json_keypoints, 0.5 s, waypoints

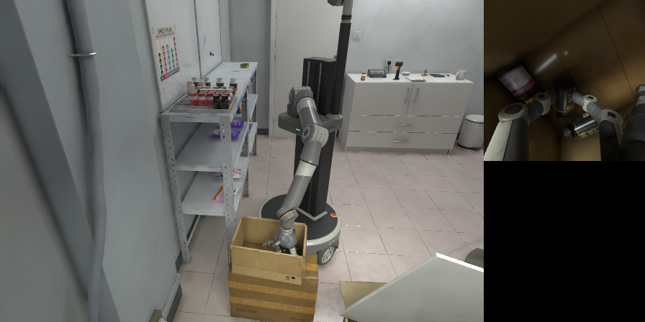R 491 353 429, 0 0 -100, 7 -100 0, 28, tips 0 -27 176, 30 124 157, 0 24 178, -30 125 156. Base. Camera 1325 1140 1577, -53 -72 -46, -80 60 -3
{"arm": {"points": [490.5, 352.3, 549.1, 489.1, 376.2, 429.2, 492.6, 328.8, 429.1], "thumb": [0.0, -26.6, 176.4], "index": [30.3, 124.4, 157.0], "middle": [0.0, 24.2, 178.3], "ring": [-30.3, 125.1, 156.4]}, "base": [0.0, 0.0, 0.000]}

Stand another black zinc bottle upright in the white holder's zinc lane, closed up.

{"arm": {"points": [491.8, 351.3, 545.1, 512.5, 369.1, 427.1, 514.9, 336.8, 427.1], "thumb": [0.0, -24.6, 175.4], "index": [30.3, 124.3, 157.4], "middle": [0.0, 22.2, 178.2], "ring": [-30.3, 124.2, 157.2]}, "base": [0.1, 0.2, -0.001]}
